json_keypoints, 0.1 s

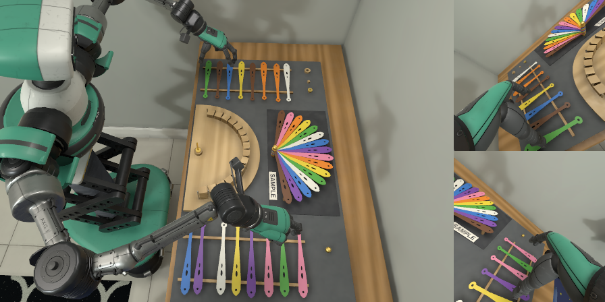R 647 -311 984, -1 0 -100, 100 3 -1, 96, tips 15 -12 123, 23 106 124, 6 106 125, -10 40 66, -21 39 60. L 480 324 931, 1 0 -100, -100 4 -1, 96, tips 15 12 123, 23 -101 126, 6 -106 125, -10 -40 66, -22 -39 60. Base. Camera 557 -574 1768, -3 52 -85, 100 4 -1
{"right": {"points": [648.2, -311.1, 1103.8, 589.3, -313.0, 984.2, 705.3, -309.7, 983.3], "thumb": [15.1, -12.3, 123.0], "index": [23.3, 105.6, 124.3], "middle": [6.1, 106.3, 125.3], "ring": [-9.7, 40.3, 66.3], "little": [-21.1, 38.9, 60.0]}, "left": {"points": [479.3, 323.9, 1051.3, 422.3, 326.6, 930.8, 538.2, 322.3, 931.7], "thumb": [15.2, 12.2, 122.8], "index": [23.4, -100.9, 125.8], "middle": [6.0, -105.8, 125.2], "ring": [-9.5, -40.0, 66.1], "little": [-21.5, -39.3, 59.6]}, "base": [0.0, 0.0, 0.000]}

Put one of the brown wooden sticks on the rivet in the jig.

{"right": {"points": [648.4, -311.0, 1103.3, 589.6, -313.0, 983.8, 705.5, -309.7, 982.9], "thumb": [15.1, -9.3, 124.0], "index": [23.3, 99.6, 125.3], "middle": [6.1, 103.3, 125.3], "ring": [-9.8, 40.3, 66.2], "little": [-20.9, 39.0, 60.1]}, "left": {"points": [479.5, 323.9, 1049.9, 424.3, 326.6, 929.5, 536.7, 322.4, 930.3], "thumb": [15.2, 3.2, 124.8], "index": [23.4, -100.9, 124.8], "middle": [6.0, -101.8, 125.2], "ring": [-9.5, -40.0, 66.2], "little": [-21.4, -39.3, 59.7]}, "base": [-0.2, 0.0, 0.000]}
